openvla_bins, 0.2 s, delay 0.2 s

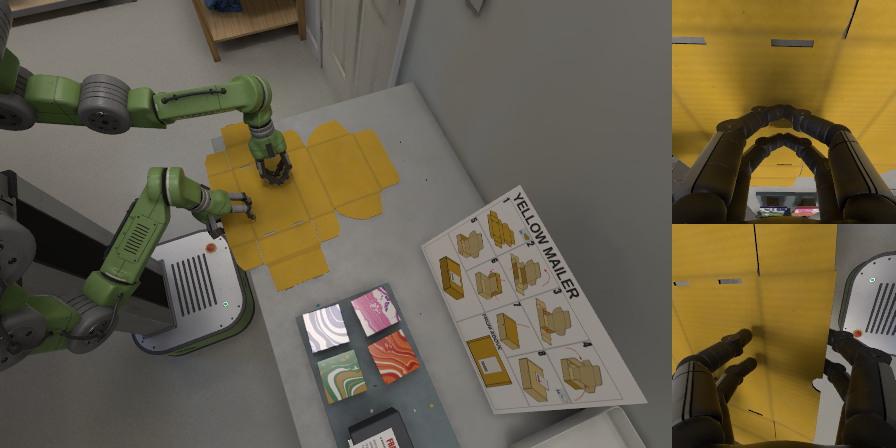R -268 -18 938, 29 23 93, -88 45 17, 67, tips 18 -41 147, 18 42 147, -18 42 147, -18 -40 147. L -165 -134 978, 12 64 76, 92 -35 16, 0, tips 18 4 146, 18 -5 145, -18 -4 145, -18 5 146. Base. Camera 885, 3 -37 -93

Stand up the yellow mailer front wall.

142 116 115 128 128 128 111 128 128 128 128 128 128 128 127 128 128 128 128 128 128 128 128 128 128 0 128 128 128 128 128 128 128 128 128 128 128 128 128 128 128
